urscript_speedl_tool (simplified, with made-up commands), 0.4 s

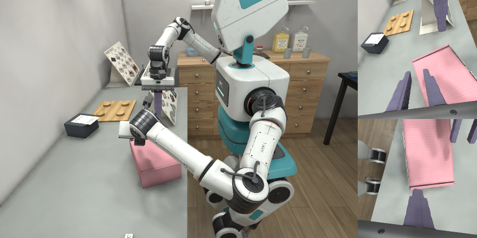R -109 465 881, -7 99 -14, -99 -9 -10, 0. L -175 468 729, -27 63 73, 96 22 16, 28. Base. Camera 625, -2 48 88, 100 4 0

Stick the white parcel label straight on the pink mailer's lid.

right: speedl(in_tool([0.000, 0.000, 0.000, 0.00, 0.00, 0.00]), a=5)
right: rq_move(254)
left: speedl(in_tool([0.062, -0.073, 0.079, -0.02, 0.21, -0.69]), a=5)
left: rq_move(175)
set_base([0.000, 0.000, 0.000])
